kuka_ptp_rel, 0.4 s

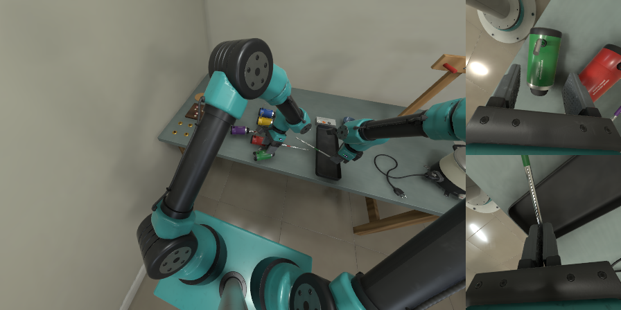R joints -1 31 117 -27 33 -45, 563 -277 899, 4 10 -99, 93 -37 0, 5. L joints -27 51 101 -21 62 164, 542 29 875, -32 21 -92, 85 49 -19, 61. Camera 37 25 1490, 53 20 -82, 35 -94 0

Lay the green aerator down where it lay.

R: PTP_REL {A1 0.36, A2 -0.03, A3 1.24, A4 -5.28, A5 -2.28, A6 28.30}
R: GRIP(0.3)
L: PTP_REL {A1 1.20, A2 2.94, A3 2.14, A4 -0.58, A5 -4.58, A6 2.15}
L: GRIP(35.0)
